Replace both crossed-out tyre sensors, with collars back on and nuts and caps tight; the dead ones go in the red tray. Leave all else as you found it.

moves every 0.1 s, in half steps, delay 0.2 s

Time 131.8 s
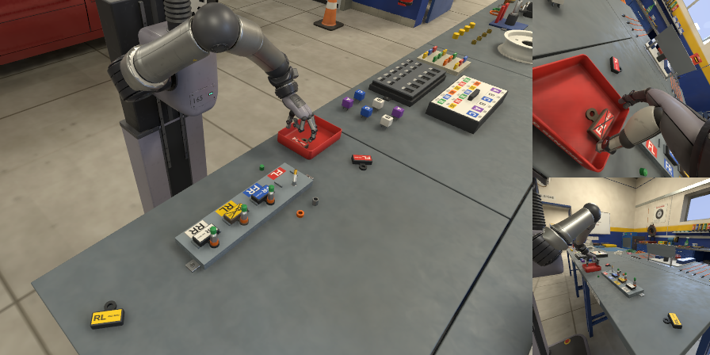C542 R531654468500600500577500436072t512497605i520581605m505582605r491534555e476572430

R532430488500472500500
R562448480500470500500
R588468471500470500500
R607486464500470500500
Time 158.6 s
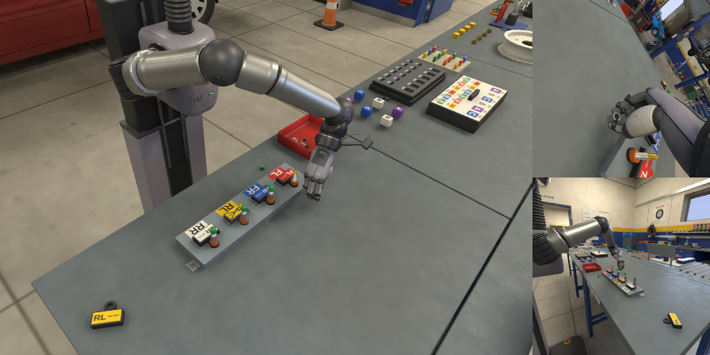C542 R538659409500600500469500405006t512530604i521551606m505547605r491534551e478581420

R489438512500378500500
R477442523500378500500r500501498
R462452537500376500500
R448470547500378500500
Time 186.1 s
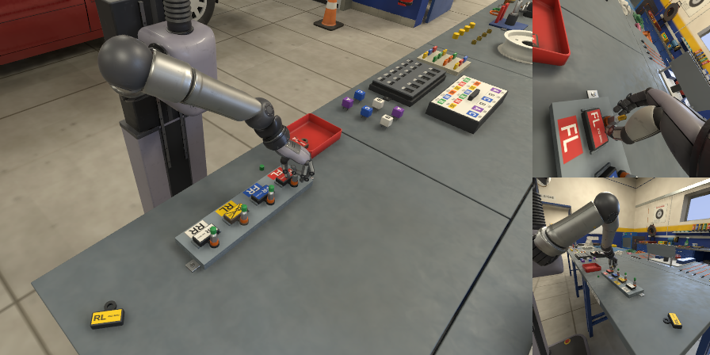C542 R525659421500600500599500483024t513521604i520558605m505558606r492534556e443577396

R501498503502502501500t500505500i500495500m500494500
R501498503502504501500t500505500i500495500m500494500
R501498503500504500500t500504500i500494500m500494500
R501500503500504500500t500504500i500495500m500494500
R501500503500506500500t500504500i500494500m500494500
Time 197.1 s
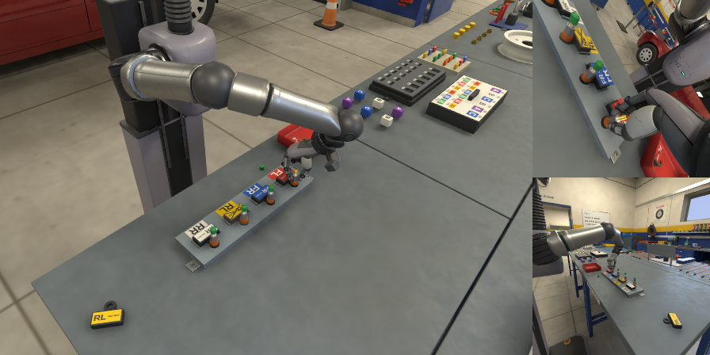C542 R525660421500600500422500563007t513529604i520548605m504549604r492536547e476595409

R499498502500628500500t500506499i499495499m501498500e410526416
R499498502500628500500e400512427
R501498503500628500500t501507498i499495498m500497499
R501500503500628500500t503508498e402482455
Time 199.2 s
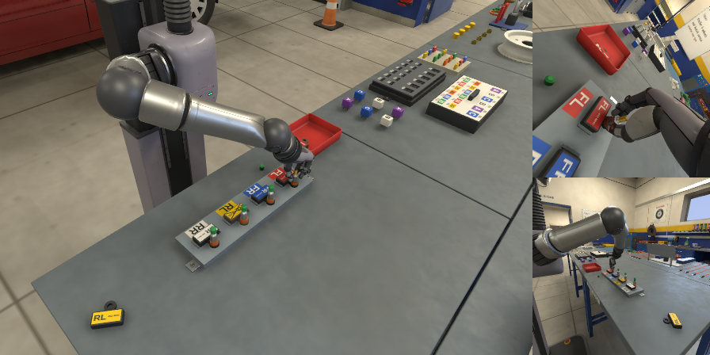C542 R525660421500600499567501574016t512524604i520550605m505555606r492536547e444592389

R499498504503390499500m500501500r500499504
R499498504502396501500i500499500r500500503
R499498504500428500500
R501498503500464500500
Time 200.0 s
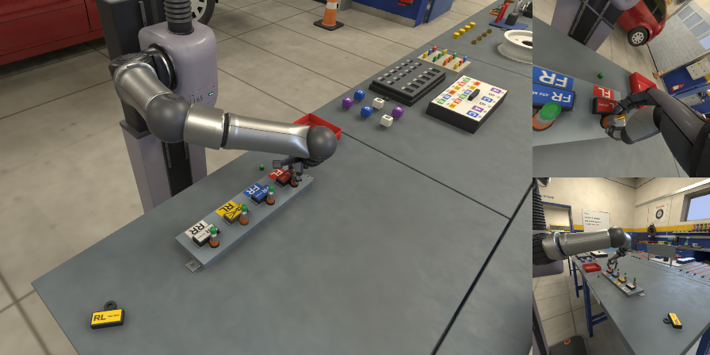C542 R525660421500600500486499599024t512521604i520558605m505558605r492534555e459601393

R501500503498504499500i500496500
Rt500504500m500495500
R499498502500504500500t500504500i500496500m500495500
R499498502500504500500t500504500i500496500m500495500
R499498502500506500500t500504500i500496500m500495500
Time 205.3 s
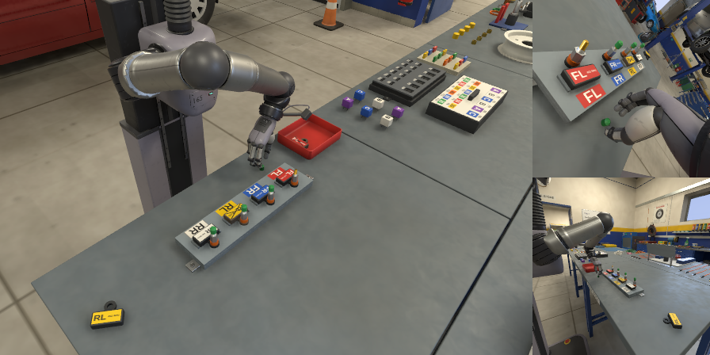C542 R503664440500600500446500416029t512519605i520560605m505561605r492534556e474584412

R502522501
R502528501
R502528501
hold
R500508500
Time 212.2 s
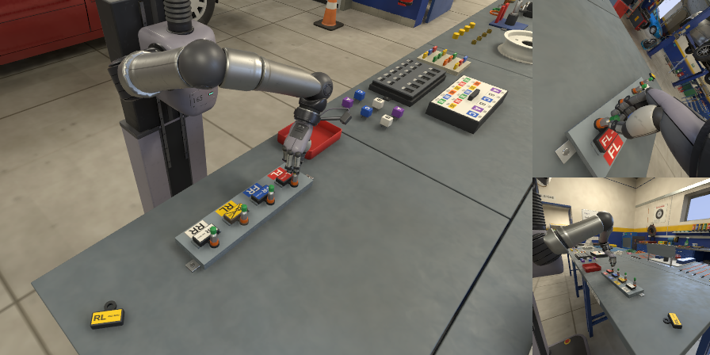C542 R525654421499600500433500426004t512530604i520547605m505547605r492536548e476583416

R502500501500636500500
R500500500500636500500
R500500500500636500500
R499502502500636500500e467518446
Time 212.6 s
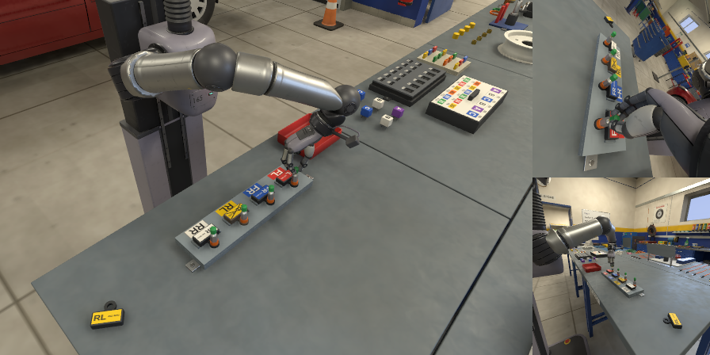C542 R525654421500600500400500498004t513531604i520547605m505548605r492536548e479589416

R499502502500636500500e445526424
R499502502500636500500e427536409
R499500502502636501500e407540405
R499500502501636498500
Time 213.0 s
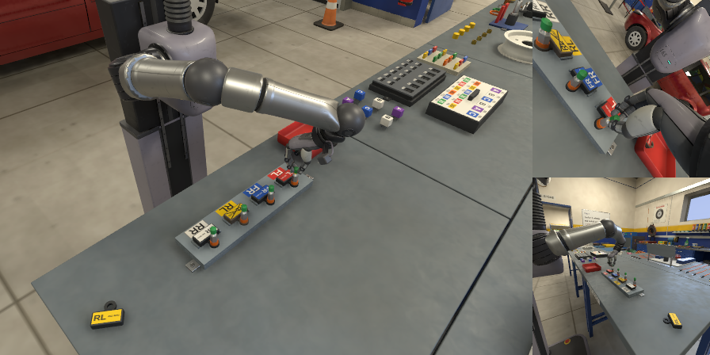C542 R525654421500600499431501572004t513530604i520547605m505547605r492536548e471593404

R499500502501636498500e391498433
R501500503501636498500
R501500503501636498500
R501500503501628498500
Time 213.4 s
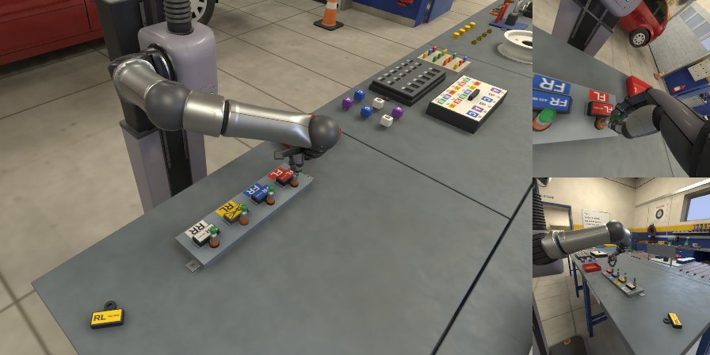C542 R525654420499600499516501599004t513530604i520547605m505547605r492536548e453594392

R499500504501590498500
R501500503503546499500
hold
R502500501
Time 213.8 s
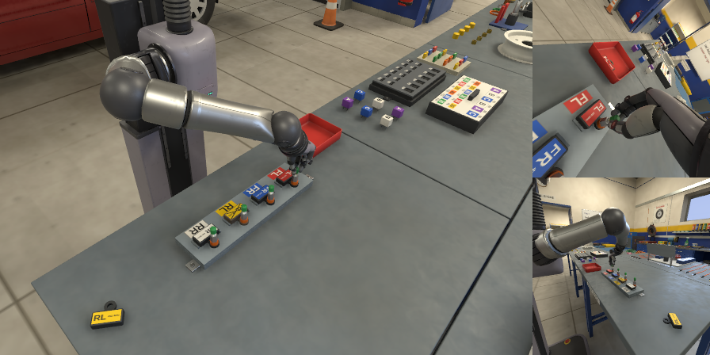C542 R524654421500600500568500573004t513530604i520547605m505547605r492536548e442586391

hold
Rt500506498m500497499
R501500503498498499500t500502500i500499500m500499500
R501500503498496499500t500499500i500501500m500501500
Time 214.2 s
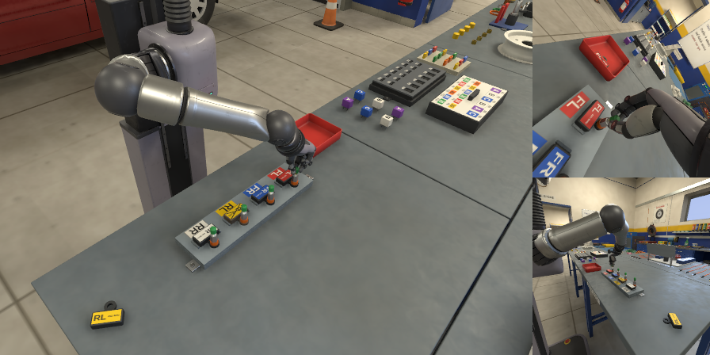C542 R525654420500600501569500572004t513530604i520547605m505547605r492536548e442586391

R501500503500488500500t500498500i500502500m500502500
R501500503500476500500t500497500i500504500m500504500
R502500501499442502500t500496500i500505500m500505500
R502500501499404502500t500494500i500506500m500506500r500499503
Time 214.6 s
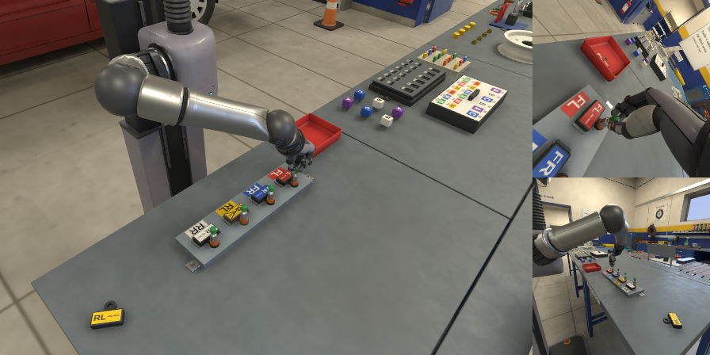C542 R525654421500600500564500577009t512528605i520549605m505550605r492536548e442587390

R502500501500378500500t500496500r500499504
R502498504503368499500i500503500r500499505
R501498506501366498500r500499505
R499498504500366500500
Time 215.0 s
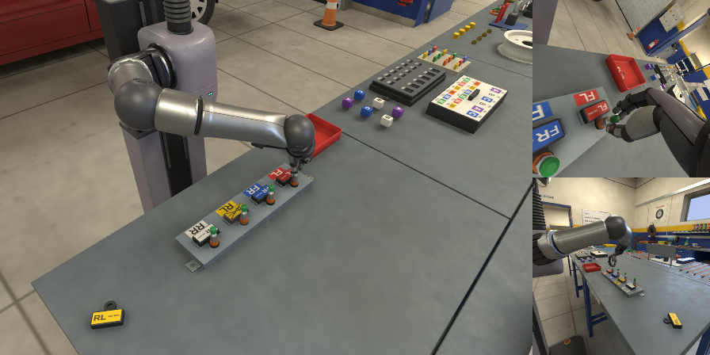C542 R525654420500600500505500600019t512523605i520555605m505555605r492534551e455596392

R499498504499366502500
R501498503499366502500r500500501
R501498503499366502500
R499498502500366500500e550476561
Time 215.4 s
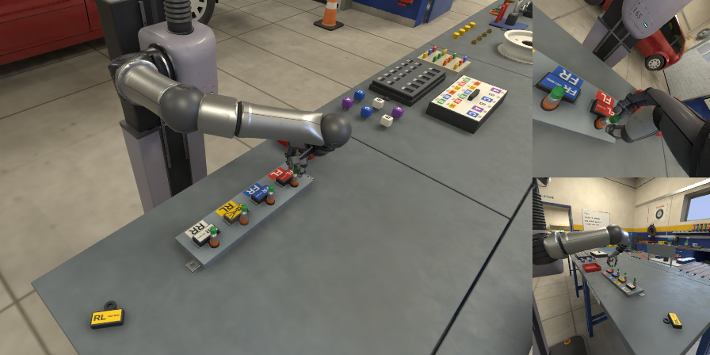C542 R525654421500600500439500579020t512523605i520556605m505555605r492534555e471600402

R498498503499366502500e537444566
R499496502499366502500e522422566
R499496502499368502500e507416561
R497496501500368500500e491422542
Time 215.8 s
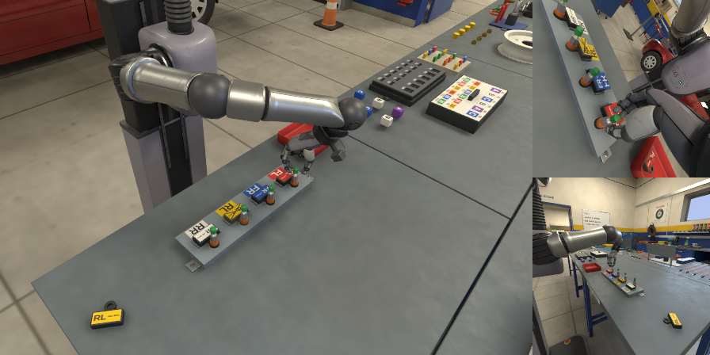C542 R525654421500600500401500510020t512523605i520556605m505556605r492534555e479592413

R497498501500366500500
R497498501500366500500
R499498502500366500500
R499498502500366500500
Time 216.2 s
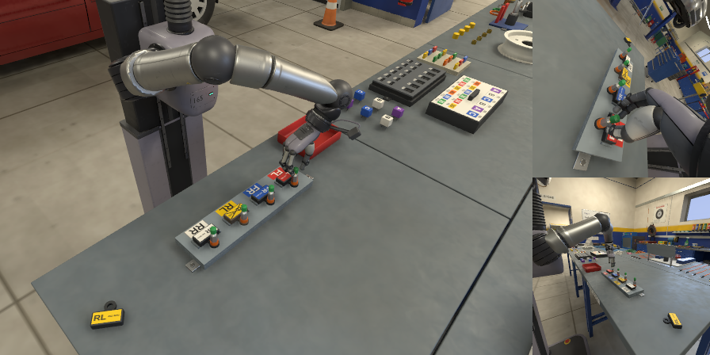C542 R525654421500600500431500428020t512523605i520556605m505556605r492534555e476580418

R499498502500366500500
R499498502499368502500
R499498502499368502500
R498498503500368500500
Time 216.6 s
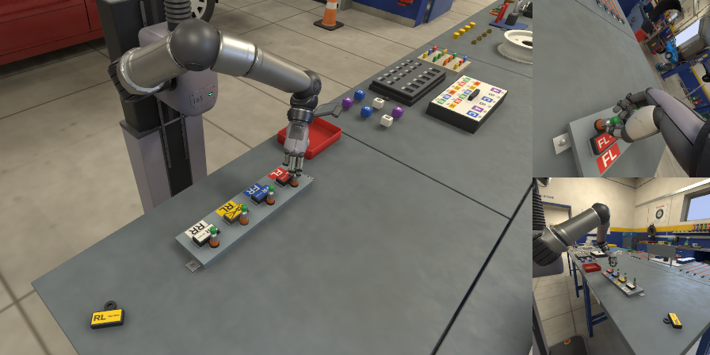C542 R525654421500600500505500400020t512523605i520556605m505556605r492534555e465573412

R499498504502366501500
R498498503500374500500
R499498502500412500500
R501498503498454499500
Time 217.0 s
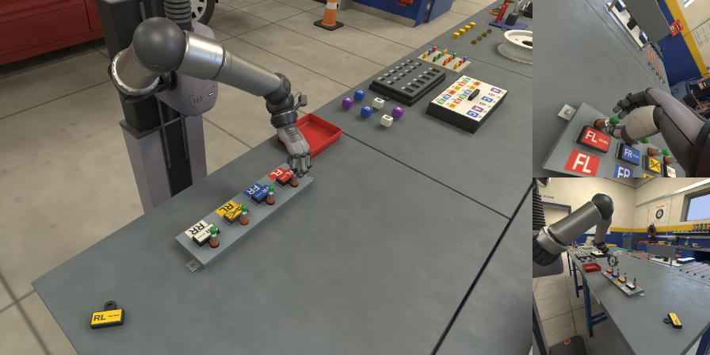C542 R525653421499600500569501427020t512523605i520556605m505556605r492534555e450573402

hold
hold
hold
R500500500502502501500t500506499i500497500m501496500
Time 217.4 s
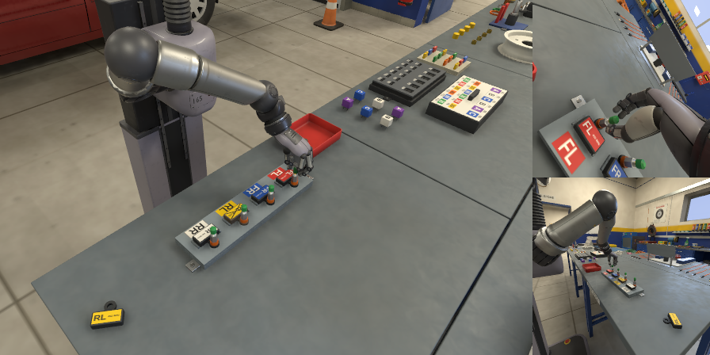C542 R525653421500600499587500451020t512523605i520556605m505556605r492534555e446574399

R500500500502504501500m501495500
Rt500506500i500496500m500495500
R501500503500504500500t500504500i500496500m500495500
R501500503500504500500t500503500i500496500m500495500
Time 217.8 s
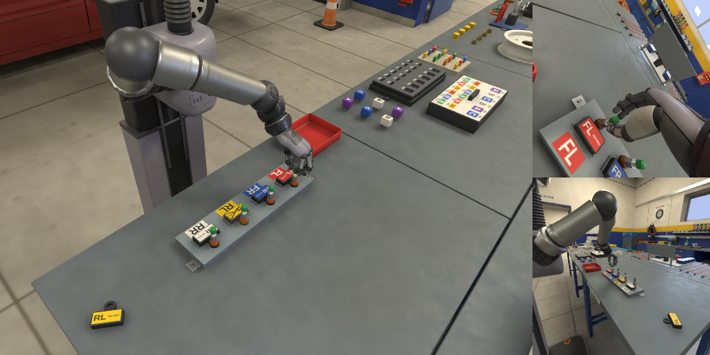C542 R525653421499600500586501449012t512528604i520553605m506551605r492534555e446574399

R501500503500506500500t500499500i500496500m500495500
R499498502500508500500i500496501m500500499
R501498503498516499500i500496500m500501499
R501500503500552500500i500495500
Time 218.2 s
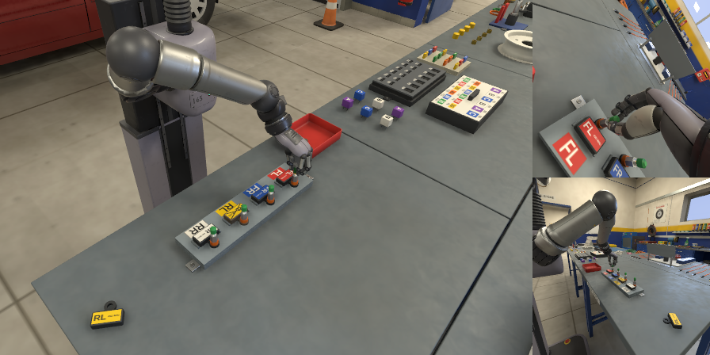C542 R525654421500600500585501447008t512527605i520549605m506548606r492534555e447574400

R502500501500592500500t500503499i499498499m500498499
R502500501500620500500t501508498i499497499m500496499r500500499
R501498503497630501500t501509498m499495499r500500497
R499498502497634501500t501509498i499496499
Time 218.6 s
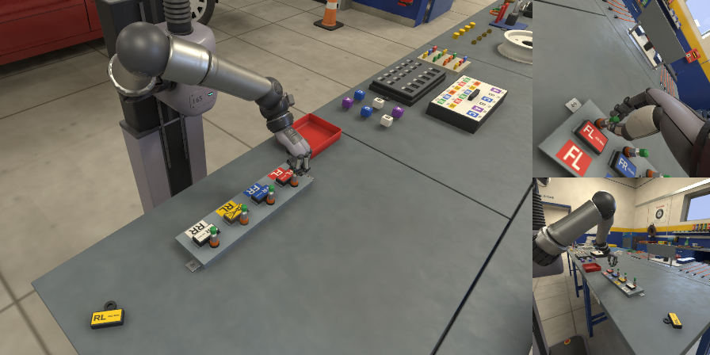C542 R525654421500600501561501421007t512528604i520546605m506549605r492534555e456572406

R499498502497634501500t501509497i499495498m499495498
R499500502498634499500r500500498
R501500503500632500500t501510497i498494498m500494498r500500498
R499500502500632500500r500500498
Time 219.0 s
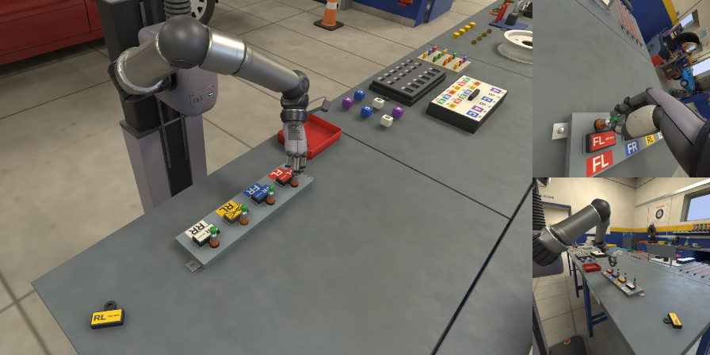C542 R525654420500600500474500403004t512529604i520545605m505548605r492534552e470575416

R499498502500632500500r500500498
R499498502499634502500
R501500503500634500500r500501498
R501500503500634500500
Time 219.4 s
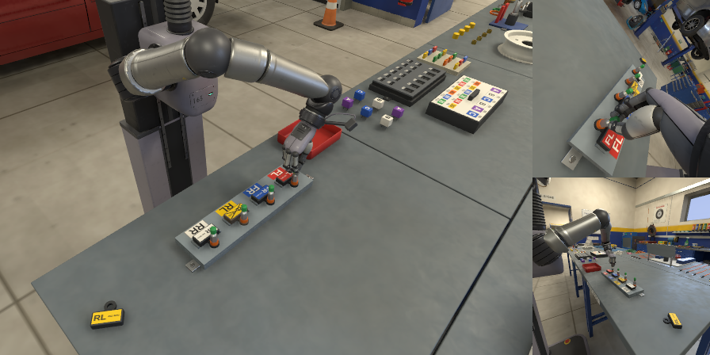C542 R525654421500600500412500452004t512529604i519545606m505547606r492534549e478584418

R499500502500634500500
R499500502500634500500
R499500502500634500500i499495498m500495497r500501499e465518442
R501500503500634500500t501508498e445528421
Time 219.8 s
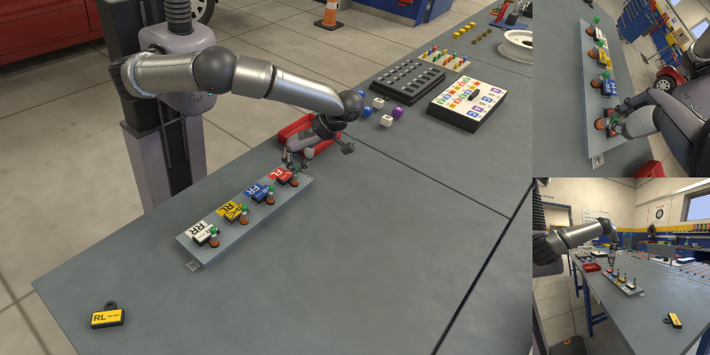C542 R525654421500600500405500531004t512529604i519545606m505547605r492535548e478590414

R501500503499634502500t501507498i500496498m500496498e421538407
R499500502500634500500i500497499e409544403
R499498502500634500500t501509498e396530414
R499498502500634500500t501510497i499497499m500496498
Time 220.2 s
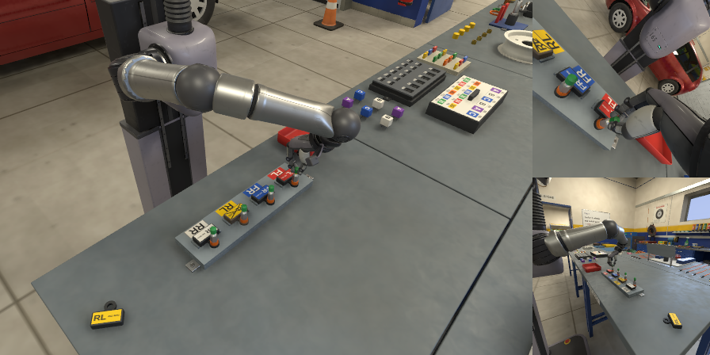C542 R525654421500600499457500590004t512529605i520545605m505547605r492536547e466595400

R501498503500634500500t501510497i498495498m500495498
R501500503500634500500
R501500503501626498500
R501498503504590498500
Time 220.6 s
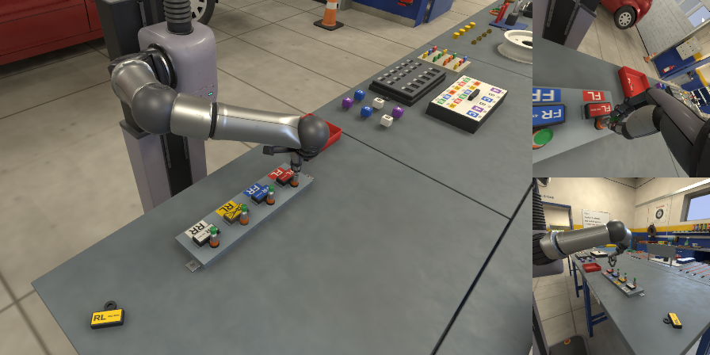C542 R525654421499600499526501596004t512529605i520545605m505547605r492536547e448593390

hold
hold
Rt501507498i500497499m500495498
hold
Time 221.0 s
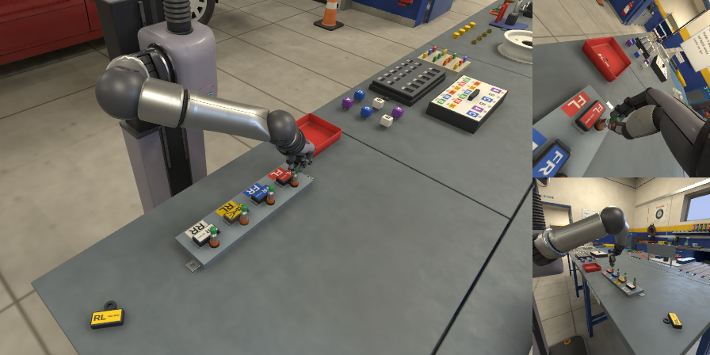C542 R525654421500600501569499572004t512529605i520545605m505547605r492536547e441587390

Rt501505498i500498499m500496498
R501500503499498502500t500502500i499499500m500499500
R501500503499496502500t500499500i499501500m500501500
R501500503500490500500t500498500i499502500m500502500
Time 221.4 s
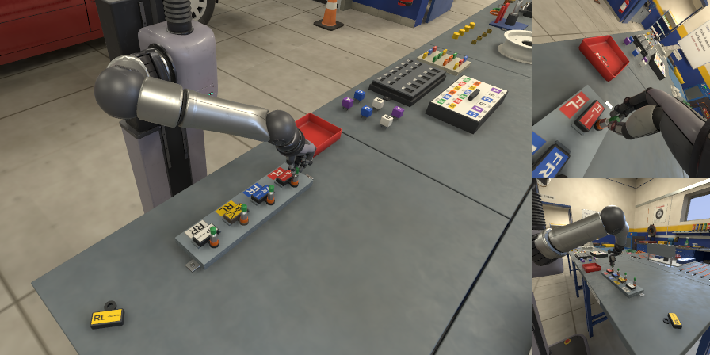C542 R525654421500600501569499572005t512529604i521545605m506547605r492536547e441587390

R499500502498476499500t500497500i500503500m500504500
R500500500498442499500t500496500i500504500m500505500
R502498501499404502500t500494500i500510500m500507500r500499504
R502498501500378500500t501497500i500508500r500498505
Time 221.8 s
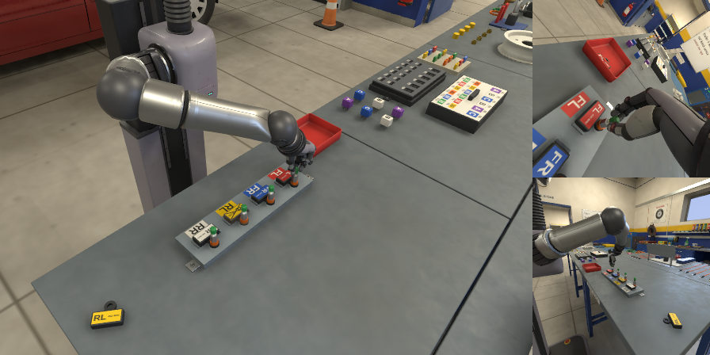C542 R524654421500600500557500582012t512525605i520549606m506551605r492536547e443590390

R502498504502368501500r500498505
R501498503502366501500r500499504
R499498504500366500500r500500503
R499498504500366500500
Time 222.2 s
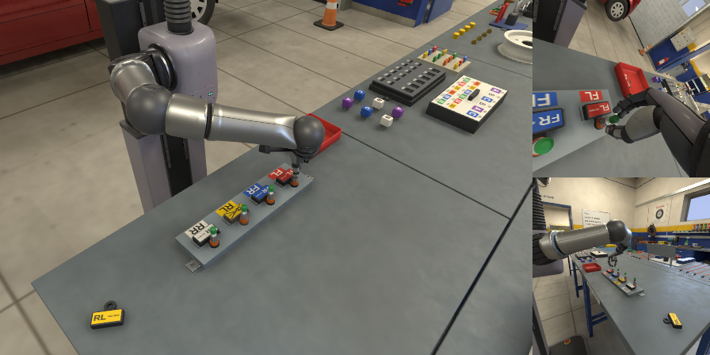C542 R525654420500600500496500600021t513522605i520556606m506556605r492534552e459598394

R498500503500366500500r500500502
R499498502499366502500
R499498502499366502500e552472565
R501498503499366502500e539440570
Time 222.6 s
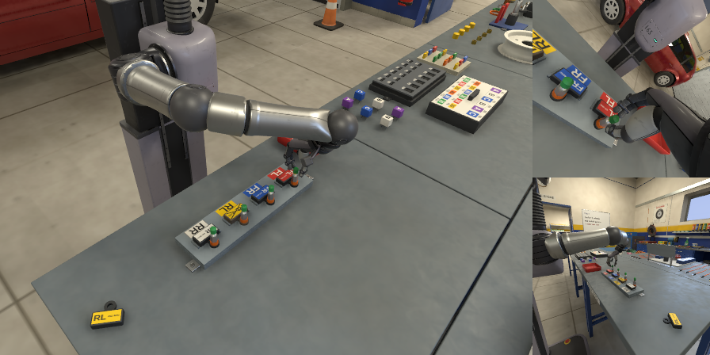C542 R525654421500600500418500557022t513522605i520557606m506556605r492534555e473600405

R499496502500366500500e524418567
R499498502500366500500e506416558
R496498499500368500500
R497498501499368502500
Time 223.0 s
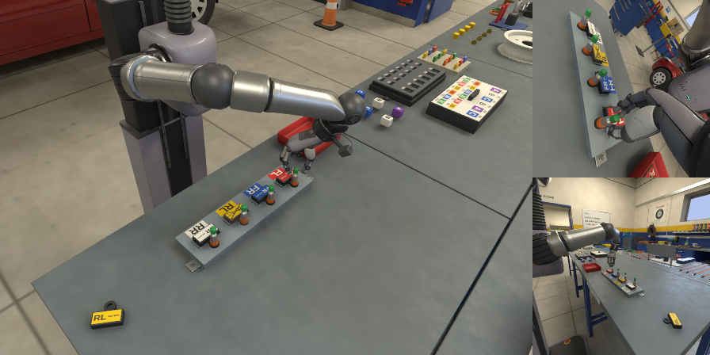C542 R525654421500600500400500490022t513522605i520557606m506556605r492534556e479589416

R498498499499366502500
R500498500500366500500
R499498502500366500500
R498498503500366500500
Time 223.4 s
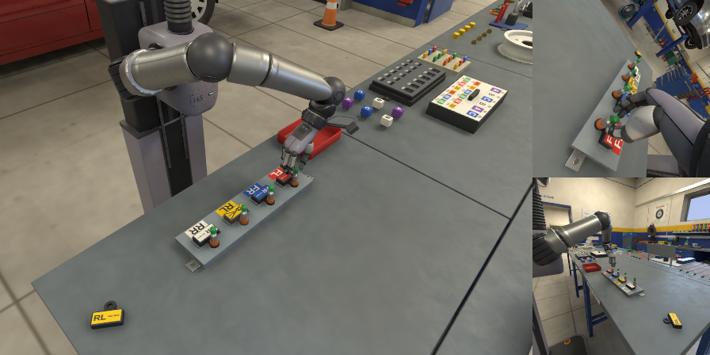C542 R525654420500600500447500415022t513522605i520557606m506556605r492534556e474579416

R498498503500366500500
R499498504502368501500
R501498503502368501500
R499498502500368500500
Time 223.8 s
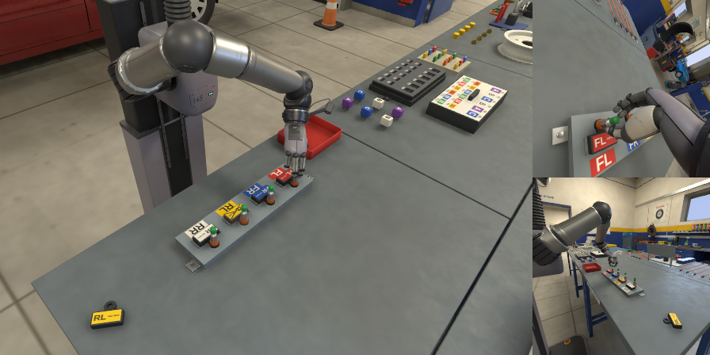C542 R525654421500600500525500403022t513522605i520557606m506556605r492534556e462574409

R499498502500374500500
R499498502498412499500
R501498503498454499500
hold
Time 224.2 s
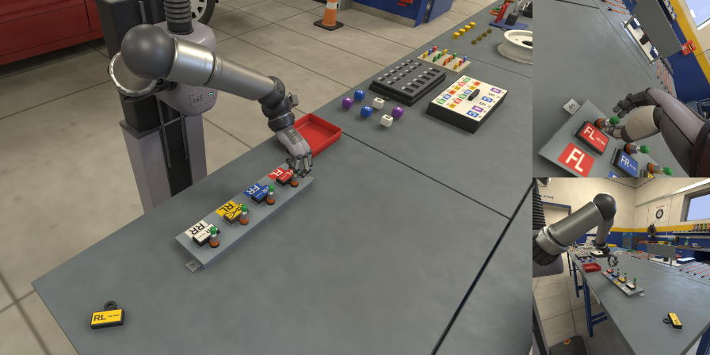C542 R525654421499600500580501440022t513522605i520557606m506556605r492534556e447575399

hold
hold
Rt500505500i500495500m500495500
R500500500500502500500t500506500i500494500
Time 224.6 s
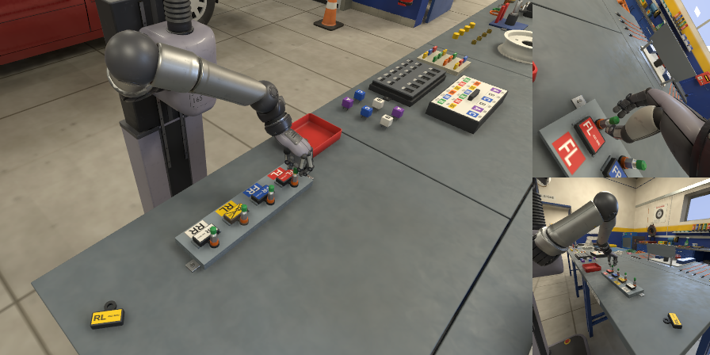C542 R525654421500600500587500451022t513522605i520557606m506556605r492534556e446575398

R499500502500504500500t500506500i500494500m500494500
R499500502500504500500t500506500i500494500m499494500
R501500503500504500500t500506500i500494500m500494500
R502498501500506500500t500501500i500493500m500494500
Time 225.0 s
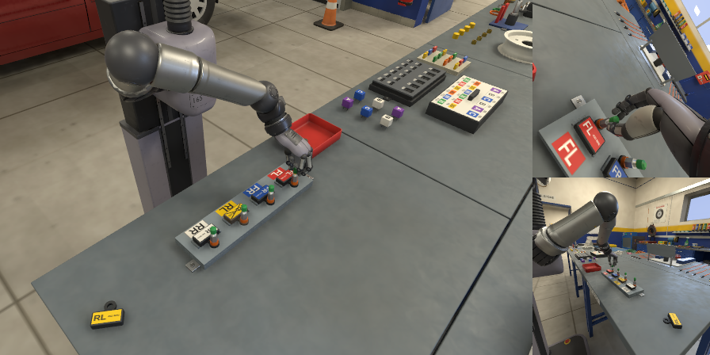C542 R525654421500600500586500449010t513528605i520551606m506551606r492534556e446575398

R502498501500508500500t500502499i500494499m500498499
R501500503500516500500t500508497i499497498m499497498r500500499
R501500503500552500500t501514496i499497498m499496497r500500498
R499500502500592500500t501512496i499499498m500497498r500500497
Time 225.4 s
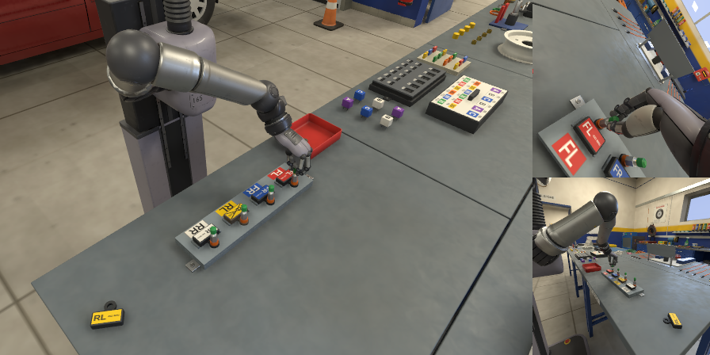C542 R525654421500600500583500445006t513528605i521545606m505547606r492534556e447575399

R502498501500620500500t502510497i499497498
R501500503499630502500t501508497i499496498m500496498r500500498
R501498503497634501500t501508498i499494499m500494498r500500498
R501498503497634501500t502510497i498494498r500500498
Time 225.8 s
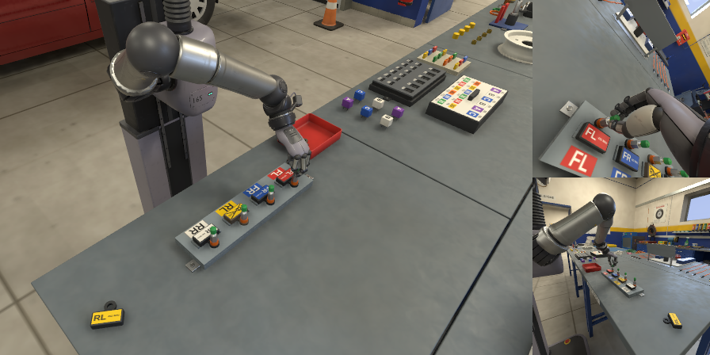C542 R525654420500600501535501406004t512531604i520547605m506548606r492534553e460573407

R499498502498634499500t502511497m499494497r500500498
R499500502500632500500r500500498
R499500502500632500500r500500498
R499500502499634502500m500495498r500501498
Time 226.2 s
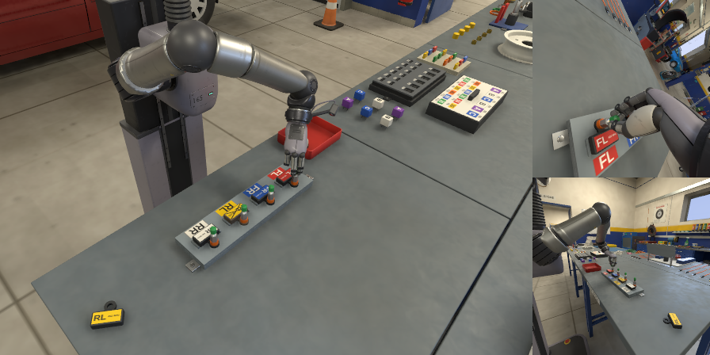C542 R525654421500600500465500406004t512530605i520547605m505548605r492534551e472578416

R499498502499634502500
R499498502500634500500
R499498502498632499500r500501499
R500500500498632499500
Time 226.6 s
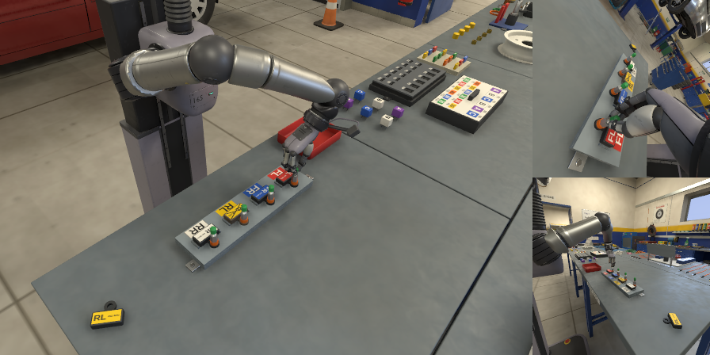C542 R525654421500600500404500471004t513530605i520547605m505548605r492535548e479586417

R499500502500634500500
R499500502500634500500
R499498502500634500500t501510497r499501499e446522427
R499498502499634502500t501509497i499495499m500496498e424536409
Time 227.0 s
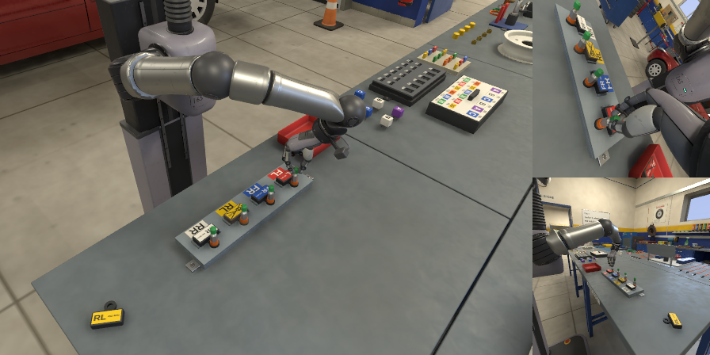C542 R525654421501600500413501549004t513531605i520547605m505548605r492535548e476591411

R499500502502634501500t501508497e406544404
R499498502500634500500r500500501
R501498503500634500500t501510497i499495498e395496438
R501498503500634500500m500495498
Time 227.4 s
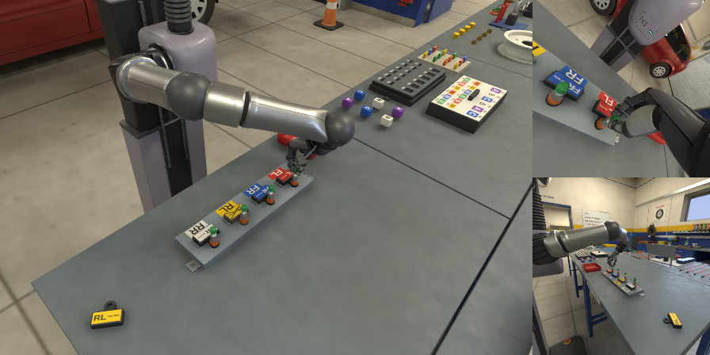C542 R525654420500600500476500597004t513530605i520547606m505548605r491536547e462596396

R501498503500634500500t502512497i499494498
R499498502501628498500t502512496r500500499
R501498503501590498500
R501498503504546498500m499494497
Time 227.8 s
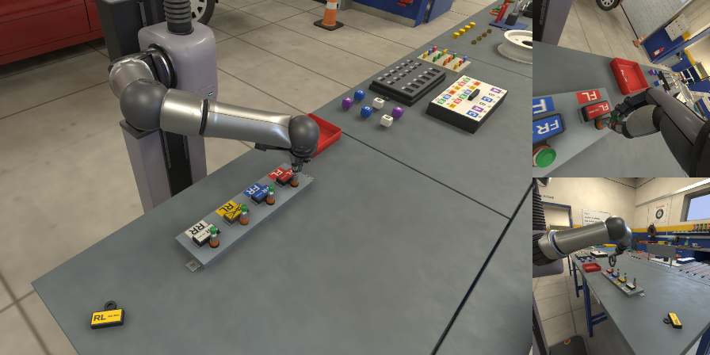C542 R525654420499600499553502585004t513531605i520547606m506548606r491536548e445589391

hold
hold
Rt502509497i499495498m500495498
Rt501506499i499496499m500497499
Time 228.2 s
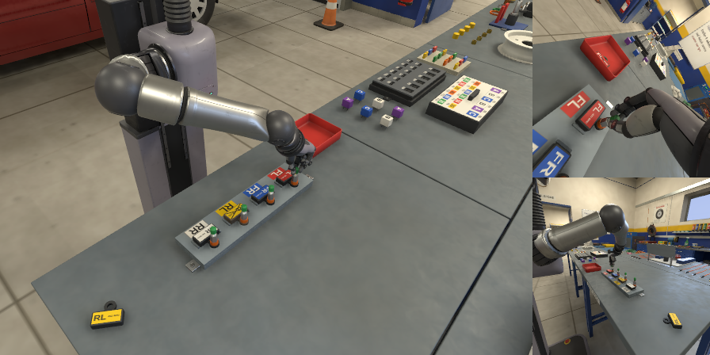C542 R525654420500600501569500572004t513531605i520547606m505548605r491536547e441586391

Rt500502500i500499500m500499500
R501500503497496501500t500499500i500501500m500501500
R501500503497488501500t500499500i500502500m500502500
R501500503500476500500t500497499i500504499m500503499
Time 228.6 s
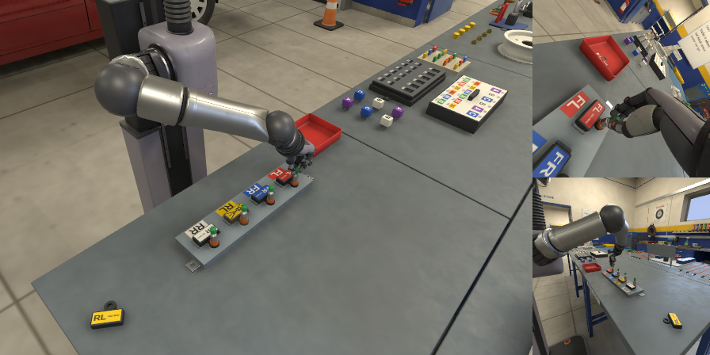C542 R525654420500600501569499572005t513530605i521547606m505548606r491536547e442586391

R502500501500442500500t500496500i500505500m500505500
R502500501500404500500t500493499i500508500m500507500r500499504
R502500501500378500500t500495500m500505500
R502498504500368500500i499503500r500499504
